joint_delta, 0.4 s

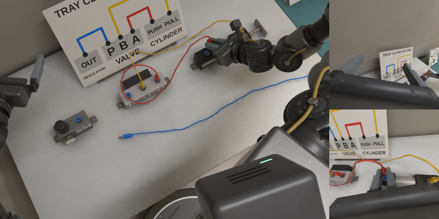R joints 51 78 -120 113 37 -34 -102, 427 -498 121, 78 -5 -62, -6 -100 1, 13. L joints 42 4 -16 94 -59 -35 -134, 667 -17 397, 59 -76 -27, -79 -61 -1, 110. Torso joints 930. Camera 154 34 1119, 22 -25 -94, -75 -66 0

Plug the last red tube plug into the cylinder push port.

R488487498485514502501487 L500500500499501500499500
